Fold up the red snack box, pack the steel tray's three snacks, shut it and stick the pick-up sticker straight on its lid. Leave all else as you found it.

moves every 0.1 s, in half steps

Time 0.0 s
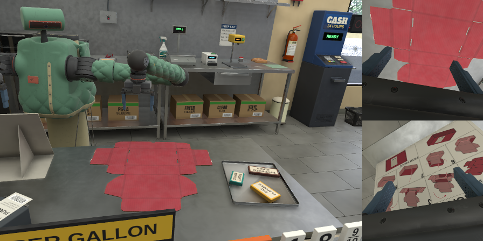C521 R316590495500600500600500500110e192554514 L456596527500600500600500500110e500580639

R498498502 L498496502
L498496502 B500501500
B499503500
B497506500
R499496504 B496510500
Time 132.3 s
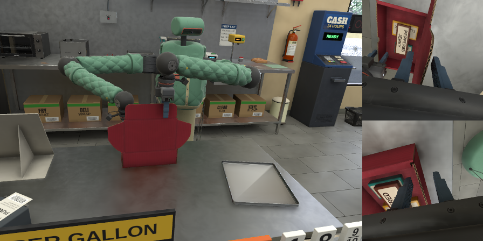C521 R446644540514599504475500597029e347570623 L487594508499600503526503403023e589560581

hold
hold
hold
L503498507492500498500
L500498510478500496500
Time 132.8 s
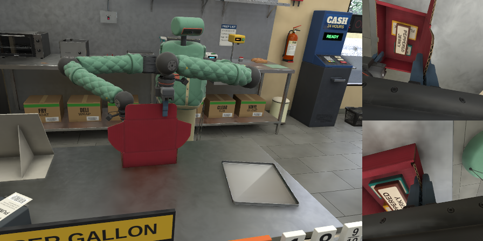C521 R446644540514599503475500597002e346570623 L487594508499600502525502403002e590560581

L500498512465500491500e511484504
L500498512457500490500e517478507
L500500512453500489500
L500500508451500488500
L503500507452500486500
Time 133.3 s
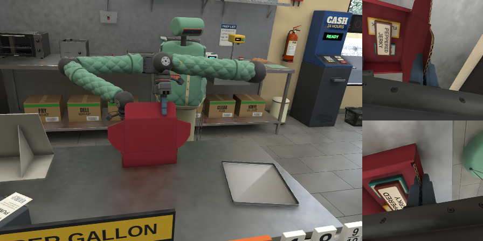C521 R446644540514599503475500597002e346570623 L486594511509592463523462411002e597553583

L503500507454500487500
R502496502 L503500507452500486500
L501502504452500486500e490486500
L501502504451500488500
L501502504451498488500
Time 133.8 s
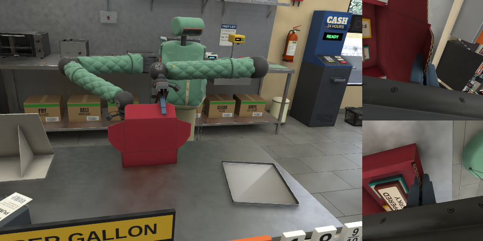C521 R446644540514599504475500597002e347570623 L486595512518566427517425436002e598548585

L501502504452498486500
L501504504452500486500
L504504503454498487500e467500493
L504504503454498487500
L504504503453498489500
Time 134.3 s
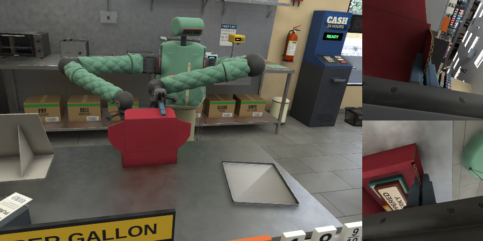C521 R446644540514599504475500597002e347570623 L486596513523526406507403475002e593546584

L502504502453498489500
L504502503457498490500e451508490
L504502503463498491500
L502500500483498495500
L504496501514498503500
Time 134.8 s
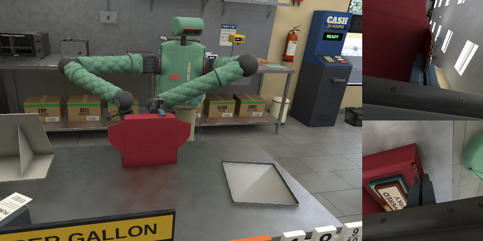C521 R446644540514599504475500597002e347570623 L486598513524491403498400509002e585546583

L504492501537498509500
R504496503 L504492501544498513500
L504492501548498514500e526508503
L502492500549500512500e522508502
L502492498549500512500e518510501
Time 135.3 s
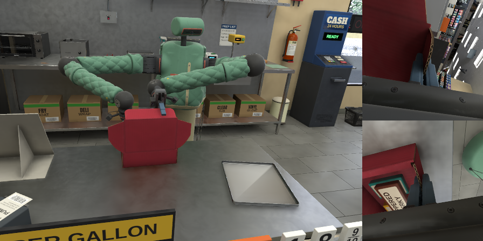C521 R446644540514599503475500597002e347570623 L486596513523534409508406467002e594546584

L502492498548500514500e513516498
L502492498544500513500e507516497
L502494498539500510500
L500494502527500507500
hold
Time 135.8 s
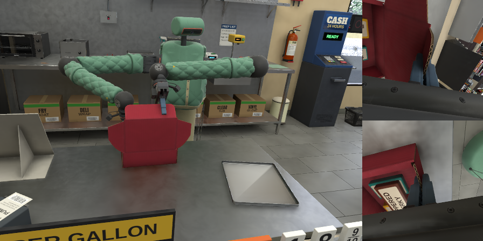C521 R446644540514599504475500597002e347570623 L486595512518569430517427433002e598548585

L502498502
L502498502500500500500
hold
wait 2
R502496502498500500538 L502498500500500500538
hold
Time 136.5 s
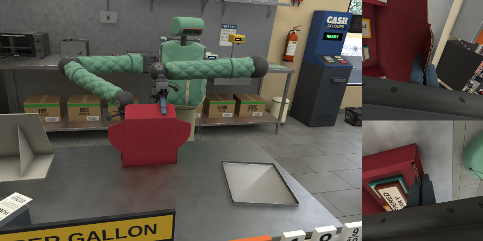C521 R446644540514599503475500597002e346570623 L486595512518569430518428433002e598548585

hold
hold
hold
hold
R504484503 L502486511
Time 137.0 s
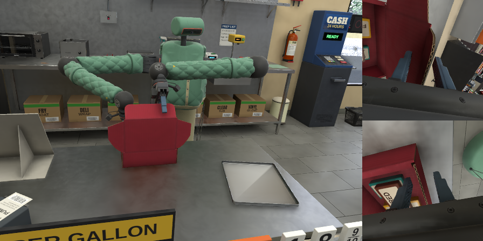C521 R446644540514599503475501597040e346570623 L486595512518569430517428433040e598548585

R502462502 L497472526
R495440493 L512472533507500505500
R483424474503500496500e510482492 L547486532516504513500
R472418454504500491500e510484492 L576506519522506523500e592536520
R462416435503500484500e510492490 L589522505529508528500
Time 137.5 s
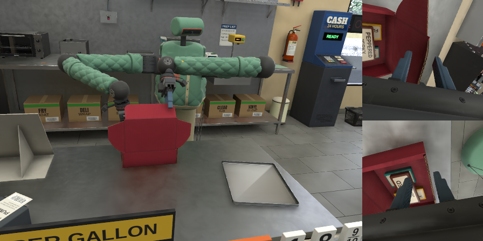C521 R443629534517598504475500597040e346565624 L494592519509577437522437426040e611549588

R451420427503500482500e513496486 L582524500531510530500
R446422424503500482500e518498481 L567520501531510530500
R448424425503500484500e528496471 L555512503533510531500
R450424425503500484500e536496464 L548506503532510533500
R461430419503500482500e551498449 L548504503530508532500
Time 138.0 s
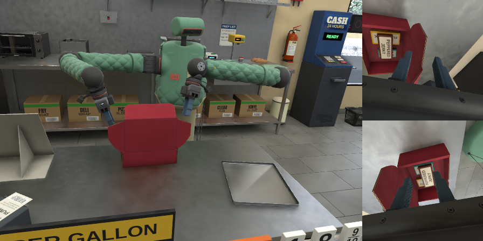C521 R428608513533594508475500597040e350562620 L511597518479591463528469409040e634563597

R478442412503500482500e568506434 L548504503531510530500
R490458416503500484500e575508431 L544502503529510530500
R500474437502500488500e569506440 L538502501525508527500
R503484464502500492500 L526498503517504518500
L513498505509502508500
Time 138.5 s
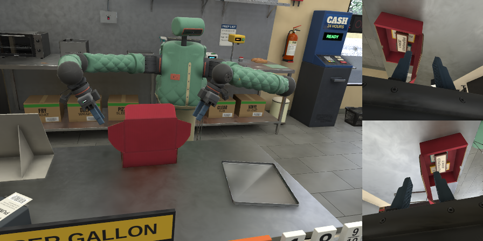C521 R425599494545588512475500597040e362562609 L521599518456589486526497403040e645574602

R500494502 L501494506
hold
hold
hold
hold
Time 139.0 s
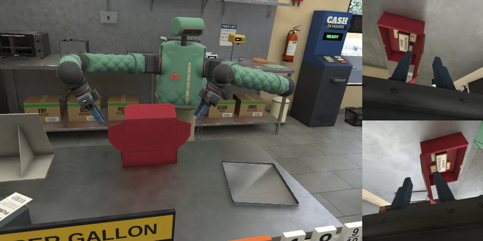C521 R425598494546588512475500597040e363562609 L522598519454588488525500403040e645574603

R502498500 L500500500
hold
hold
hold
R513516507 L492518500
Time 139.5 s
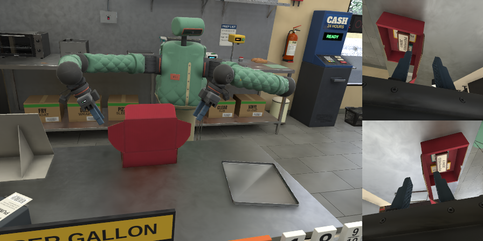C521 R425598493546588512475500597040e363562609 L522599519454588488525500403040e645575602

R525538509 L480540498
R533558509 L471558494
R535564509e518534483 L469560492
R533554510502500500500e520530483 L473554495
R526540511e520526483 L480540498500500500500
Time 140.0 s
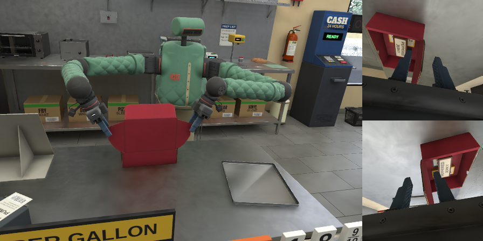C521 R433613495546588512475500597040e363568608 L515613517454588488525500403040e640581599

R517520507 L489520502
L497506504
hold
hold
R502498502
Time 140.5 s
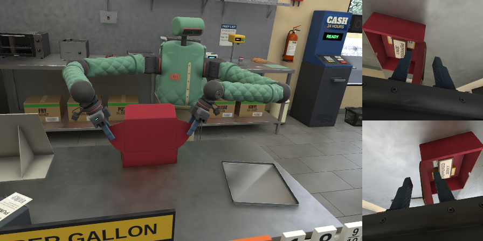C521 R435616496546588512475499597040e363569608 L513616517455588488525500403040e639583599

hold
hold
R499496504 L504494503
hold
hold
hold
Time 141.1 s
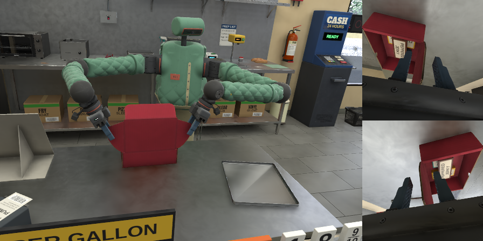C521 R435616496546588513475499597040e362570608 L513616517455588488525500403040e639583599

R504496503500500500460 L502498502500500500460
hold
hold
hold
hold
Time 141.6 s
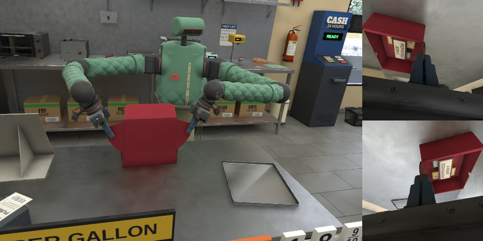C521 R435616496546588512475500597002e362570608 L513616517455588488525500403002e639583599

hold
R501496504500504500500 L501496504500496500500
R500496512500522500500 L498496512500478500500
R500496522500542500500 L494496519498458500500
R501496529500556500500e458498537 L487496526498444500500e502486498
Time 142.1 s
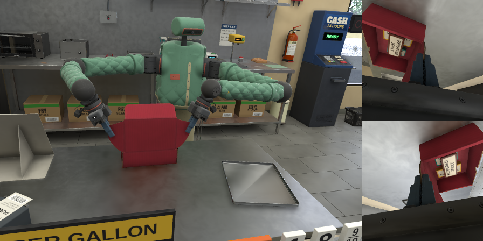C521 R434616499547588502496500600002e357570613 L512616519458588478546500411002e640581600

R502496531500564500500e457488541 L484496528500436500500e493480493
R508496532500568500500e462488539 L481496525498432500500
R510498531498566500500e469486535 L479498522498434500500
R515498529498564500500e479482526 L476498520496436501500
R517500528498564500500e486480520 L474500517496434501500
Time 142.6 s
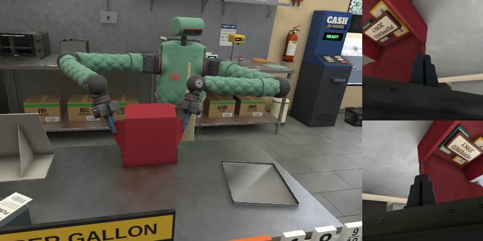C521 R436616507540587471556502583002e344564627 L507616525479587456589499455002e637575597

R521500529496566497500e494478511 L473500515496434501500
R521500527496564497500e502478502 L471500511494436501500
R524502523495562495500e507486493 L471500511491436502500
R526504523493562493500e513492486 L470502508489436502500
R524506523488558489500e511496488 L472506509483442503500
